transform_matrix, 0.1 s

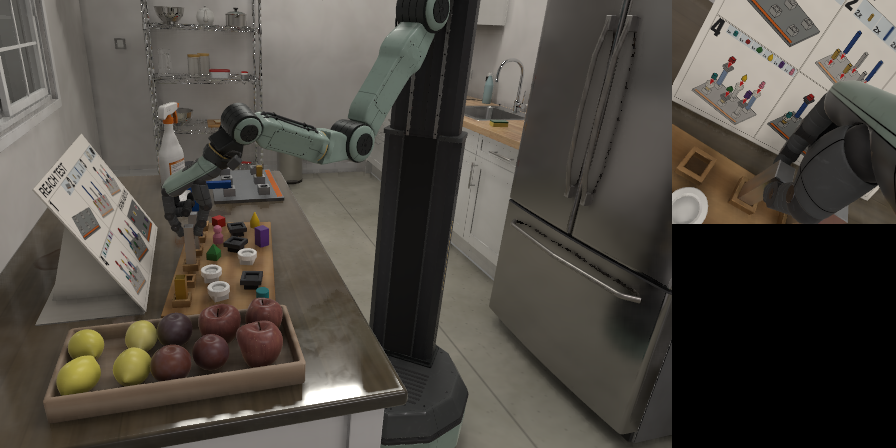R 699 -319 1021, 1 0 -100, 53 -85 0, 5, tips 19 36 148, 21 69 150, 8 52 86, -13 49 76. Base. Camera 1481 362 1462, -85 -36 -39, -40 91 4
matrix: 0.850 0.527 0.008 0.699 0.527 -0.850 0.000 -0.319 0.007 0.004 -1.000 1.021; gripper: 0.005; thumb: 0.019 0.036 0.148; index: 0.021 0.069 0.150; middle: 0.008 0.052 0.086; ring: -0.013 0.049 0.076
base: 0.000 0.000 0.000

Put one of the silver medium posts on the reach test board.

gripper: 0.000; thumb: 0.022 0.053 0.144; index: 0.024 0.053 0.144; middle: 0.008 0.052 0.082; ring: -0.013 0.049 0.073
